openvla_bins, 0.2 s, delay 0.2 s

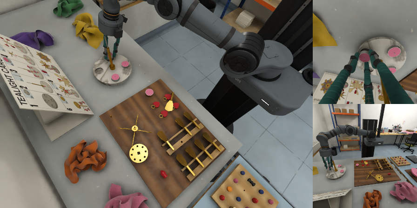R -240 -254 837, -27 54 80, 95 2 31, 37. Base. Camera 700, 8 -45 -89

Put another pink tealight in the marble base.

127 133 135 128 128 128 55 128 128 128
